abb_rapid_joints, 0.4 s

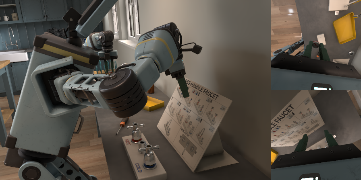R joints 125 67 -75 117 89 -103 71, 465 -354 307, 29 -7 -96, -39 -92 -5, 56. L joints 94 84 -41 139 -70 110 -50, 294 357 265, 1 1 -100, 95 -30 0, 23. Torso joints 424. Base. Camera 111 -1109 570, 21 93 -29, 97 -24 -7
T_ROB_R: MoveAbsJ [125.2,67.4,-74.7,116.5,89.4,-102.7,71.0], vmax, fine, tool0;
T_ROB_R: g_MoveTo 55.9;
T_ROB_L: MoveAbsJ [93.7,84.3,-40.7,139.1,-69.7,110.0,-50.0], vmax, fine, tool0;
T_ROB_L: g_MoveTo 23.5;
Set_torso [423.6];
Set_base [0.0,0.0,0.0];

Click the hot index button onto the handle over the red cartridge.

T_ROB_R: MoveAbsJ [125.2,67.5,-74.6,116.5,89.4,-102.6,71.0], vmax, fine, tool0;
T_ROB_L: MoveAbsJ [115.0,59.1,-60.9,141.2,-66.3,107.8,-26.5], vmax, fine, tool0;
T_ROB_L: g_MoveTo 0.0;
